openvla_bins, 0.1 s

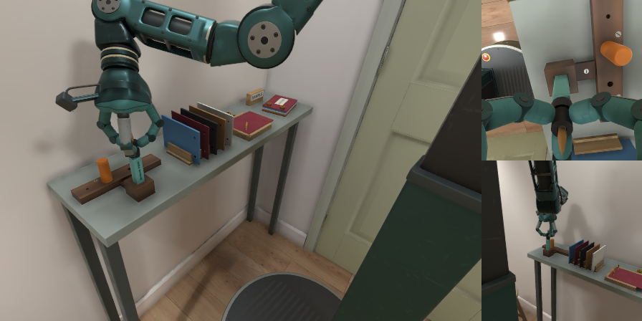R -217 -23 536, -8 83 55, -23 -56 80, 16, tips 0 -16 137, 14 8 137, -14 8 137. Base. Camera 412, 8 -83 -55

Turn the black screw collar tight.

128 129 128 126 161 151 21 128 125 128 129 129 128 126 130 128 128 128 128
